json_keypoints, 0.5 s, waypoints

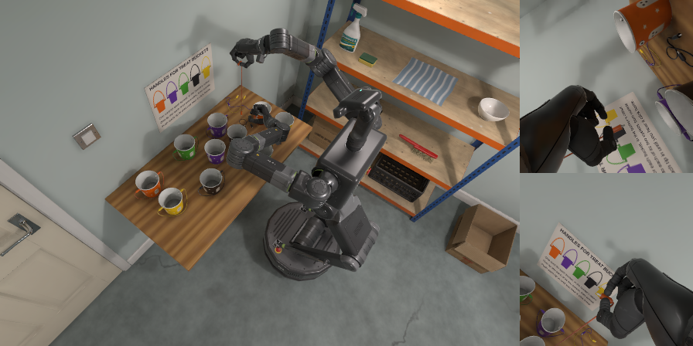R 574 -4 1333, 30 6 -95, 93 18 31, 0, tips 18 35 107, 19 54 108, 7 45 63, -10 43 56, -22 42 51. L 537 -40 1026, 91 37 -18, -38 93 0, 4, tips 18 -33 107, 18 -61 108, 6 -43 75, -10 -40 66, -21 -39 60. Base. Camera -65 790 2143, 27 -45 -85, -80 -60 7
{"right": {"points": [537.3, -10.3, 1447.3, 564.3, -5.5, 1330.1, 582.9, -1.9, 1336.2], "thumb": [17.9, 35.1, 106.9], "index": [18.8, 53.8, 108.0], "middle": [6.7, 45.0, 62.7], "ring": [-9.8, 43.2, 55.7], "little": [-22.0, 41.8, 50.9]}, "left": {"points": [427.8, -84.6, 1047.7, 532.5, -28.9, 1025.5, 541.6, -51.3, 1025.5], "thumb": [17.7, -33.1, 106.6], "index": [18.3, -61.3, 107.5], "middle": [6.1, -43.3, 74.6], "ring": [-9.7, -40.5, 66.3], "little": [-21.4, -39.4, 59.9]}, "base": [0.0, 0.0, 0.000]}

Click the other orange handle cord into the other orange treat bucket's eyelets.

{"right": {"points": [537.4, -11.0, 1447.1, 564.2, -5.8, 1329.8, 583.1, -1.9, 1336.0], "thumb": [18.1, 46.1, 101.9], "index": [22.4, 40.7, 98.0], "ring": [-10.0, 42.6, 56.2], "little": [-21.5, 41.5, 51.7]}, "left": {"points": [427.7, -84.4, 1048.7, 532.4, -29.2, 1025.6, 541.4, -51.5, 1025.6], "thumb": [17.7, -33.0, 106.7], "index": [18.2, -60.6, 107.0], "middle": [5.9, -43.7, 73.8], "ring": [-9.6, -39.9, 65.9], "little": [-20.9, -38.5, 59.5]}, "base": [0.0, 0.8, 0.001]}
